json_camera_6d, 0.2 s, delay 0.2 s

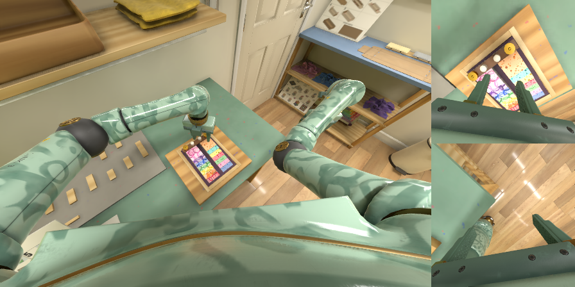R 412 -55 638, 0 52 86, 99 -9 6, 110. L -60 -25 608, 0 51 86, 98 17 -10, 50. Base. Camera 636, 0 -51 -86
{"right": {"position": [0.412, -0.055, 0.638], "rotation": [-0.108, -0.852, 0.513, 0.994, -0.092, 0.057], "gripper": 0.110}, "left": {"position": [-0.060, -0.025, 0.608], "rotation": [0.194, -0.846, 0.497, 0.981, 0.169, -0.095], "gripper": 0.050}, "base": [0.000, 0.000, 0.000]}

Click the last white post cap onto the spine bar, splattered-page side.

{"right": {"position": [0.412, -0.054, 0.638], "rotation": [-0.108, -0.852, 0.512, 0.994, -0.093, 0.056], "gripper": 0.110}, "left": {"position": [-0.027, 0.024, 0.537], "rotation": [0.195, -0.842, 0.503, 0.981, 0.170, -0.095], "gripper": 0.050}, "base": [0.000, 0.000, 0.000]}
